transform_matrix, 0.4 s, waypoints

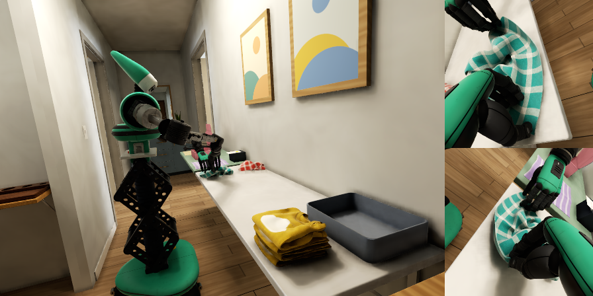R 387 -120 67, 0 -1 -100, -1 100 -1, 0, tips 15 41 125, 21 52 126, 5 49 126, -13 47 121, -28 49 109. L 369 91 15, 1 -1 -100, -26 96 -1, 36, tips 15 -21 124, 21 -72 125, 4 -72 125, -12 -73 122, -27 -75 109. Base. Camera 97 -1393 408, 27 95 -16, 95 -29 -9
right matrix: -1.000 -0.010 0.004 0.387 -0.010 1.000 -0.009 -0.120 -0.003 -0.009 -1.000 0.067; gripper: 0.000; thumb: 0.015 0.041 0.125; index: 0.021 0.052 0.126; middle: 0.005 0.049 0.126; ring: -0.013 0.047 0.121; little: -0.028 0.049 0.109
left matrix: -0.965 -0.263 0.005 0.369 -0.263 0.965 -0.006 0.091 -0.004 -0.007 -1.000 0.015; gripper: 0.036; thumb: 0.015 -0.021 0.124; index: 0.021 -0.072 0.125; middle: 0.004 -0.072 0.125; ring: -0.012 -0.073 0.122; little: -0.027 -0.075 0.109
base: 0.000 0.000 0.000

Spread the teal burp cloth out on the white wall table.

right thumb: 0.020 0.081 0.102; index: 0.019 0.030 0.115; middle: 0.005 0.038 0.119; ring: -0.013 0.048 0.121
left matrix: -0.965 -0.263 0.005 0.369 -0.263 0.965 -0.005 0.091 -0.003 -0.006 -1.000 0.011; gripper: 0.029; thumb: 0.016 -0.028 0.123; index: 0.021 -0.069 0.125; middle: 0.004 -0.070 0.125; ring: -0.012 -0.067 0.122; little: -0.027 -0.069 0.109
